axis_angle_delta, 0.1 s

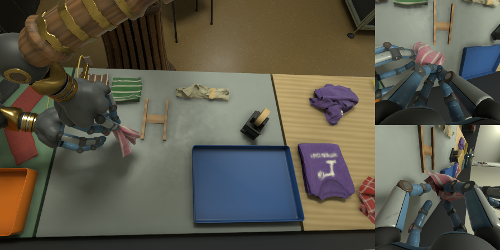R 661 16 140, 1 90 -44, 71 31 64, 51, tips 0 -35 179, 36 0 179, 0 35 179, -34 0 179. L 660 84 239, 1 29 -96, -70 69 20, 1, tips 0 7 182, 11 0 180, -1 -13 180, -9 -2 182. Base. Camera 890 266 800, -37 7 -93, 1 100 7

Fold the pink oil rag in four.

right position: 0.0 0.1 0.0; gripper: 5.1; index: 0.0 0.0 0.0; middle: 0.0 -0.1 0.0; ring: 0.0 0.0 0.0
left position: 0.0 0.0 0.0; gripper: 0.0; thumb: 0.0 -3.2 -2.0; index: -3.8 0.0 -2.9; middle: 0.1 3.7 -2.8; ring: 4.1 0.2 -3.1
